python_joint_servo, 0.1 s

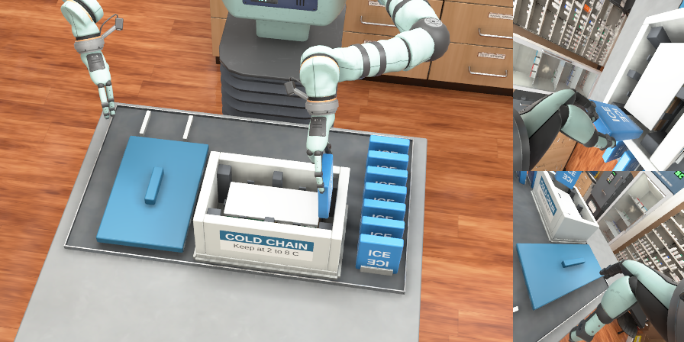R joints 62 103 -54 117 114 -56 23, 454 -349 202, 0 -1 -100, 90 43 0, 81, tips 13 -16 101, 17 93 103, 3 95 103. L joints 93 47 -64 83 96 -108 76, 606 162 241, -6 29 -96, -99 10 9, 46, tips 10 -11 106, 16 -29 61, 2 -110 99. Torso joints 278. Base. Camera 1768 199 1579, -64 -10 -76, -15 99 0
right.servo_j([1.078, 1.798, -0.943, 2.038, 1.981, -0.976, 0.399])
right.gripper.move(0.081)
right.move_thumb(0.013, -0.016, 0.101)
right.move_index(0.017, 0.093, 0.103)
right.move_middle(0.003, 0.095, 0.103)
left.servo_j([1.617, 0.827, -1.121, 1.445, 1.676, -1.876, 1.318])
left.gripper.move(0.046)
left.move_thumb(0.010, -0.011, 0.106)
left.move_index(0.016, -0.029, 0.061)
left.move_middle(0.002, -0.110, 0.099)
torso.move(0.278)
base.move(0.000, 0.000, 0.000)

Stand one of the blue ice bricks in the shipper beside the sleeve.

right.move_index(0.017, 0.094, 0.101)
right.move_middle(0.004, 0.095, 0.103)
left.servo_j([1.615, 0.834, -1.130, 1.454, 1.672, -1.888, 1.326])
left.gripper.move(0.031)
left.move_thumb(0.010, -0.029, 0.104)
left.move_middle(0.003, -0.096, 0.106)
